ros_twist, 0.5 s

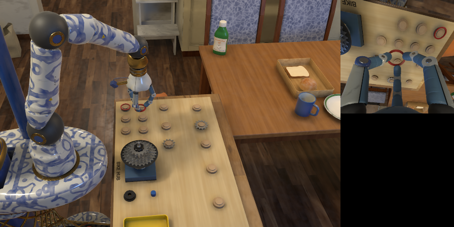R 363 181 157, 0 0 -100, 34 94 0, 28, tips 0 -22 146, 19 10 146, -19 11 145. Base. Camera 353 -826 995, 9 75 -66, 99 -11 1

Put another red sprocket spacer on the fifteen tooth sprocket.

twist: {linear: {x: -0.014, y: -0.216, z: 0.054}, angular: {x: 0.01, y: -0.01, z: -0.02}}
gripper: {position: 0.013}
thumb: {thumb_x: 0.000, thumb_y: 0.000, thumb_z: 0.000}
index: {index_x: 0.000, index_y: 0.000, index_z: 0.000}
middle: {middle_x: 0.000, middle_y: 0.000, middle_z: 0.000}
cmd_vel: {linear: {x: 0.000, y: 0.000}, angular: {z: 0.000}}
